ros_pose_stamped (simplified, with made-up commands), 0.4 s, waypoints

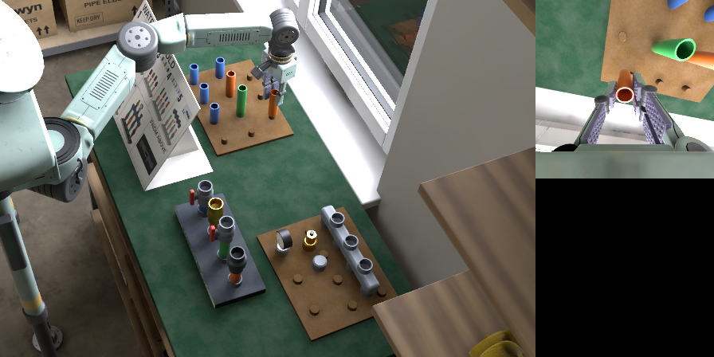R 852 190 862, 1 0 -100, -24 97 0, 24. Base. Camera 121 -1113 2431, 30 53 -79, 91 -40 8
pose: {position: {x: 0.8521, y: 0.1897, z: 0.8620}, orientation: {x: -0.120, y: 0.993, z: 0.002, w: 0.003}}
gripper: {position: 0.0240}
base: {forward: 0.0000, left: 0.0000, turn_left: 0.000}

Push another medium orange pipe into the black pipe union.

pose: {position: {x: 0.7808, y: 0.0672, z: 0.9038}, orientation: {x: -0.097, y: 0.995, z: -0.001, w: -0.001}}
gripper: {position: 0.0002}
base: {forward: -0.0002, left: 0.0002, turn_left: 0.000}
